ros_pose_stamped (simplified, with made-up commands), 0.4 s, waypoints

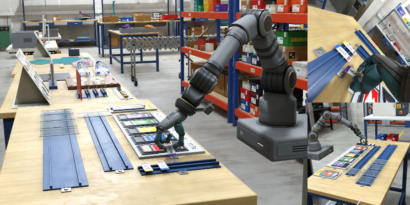R 531 265 24, 0 0 -100, 100 0 0, 9, tips 14 22 91, 15 52 93, 5 36 62. Base. Camera 849 1494 423, -21 -96 -20, -97 22 -2
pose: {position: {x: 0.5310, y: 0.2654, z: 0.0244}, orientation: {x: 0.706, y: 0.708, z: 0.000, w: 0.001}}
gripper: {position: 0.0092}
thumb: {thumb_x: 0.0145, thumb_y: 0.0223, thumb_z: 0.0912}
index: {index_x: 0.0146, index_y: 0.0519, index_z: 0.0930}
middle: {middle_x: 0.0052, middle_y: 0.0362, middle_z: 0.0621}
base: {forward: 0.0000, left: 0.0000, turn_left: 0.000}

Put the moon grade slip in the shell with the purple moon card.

pose: {position: {x: 0.5405, y: 0.1558, z: 0.0310}, orientation: {x: 0.707, y: 0.708, z: -0.004, w: 0.006}}
gripper: {position: 0.0079}
thumb: {thumb_x: 0.0145, thumb_y: 0.0226, thumb_z: 0.0902}
index: {index_x: 0.0150, index_y: 0.0511, index_z: 0.0917}
middle: {middle_x: 0.0051, middle_y: 0.0362, middle_z: 0.0616}
base: {forward: -0.0001, left: 0.0000, turn_left: 0.000}
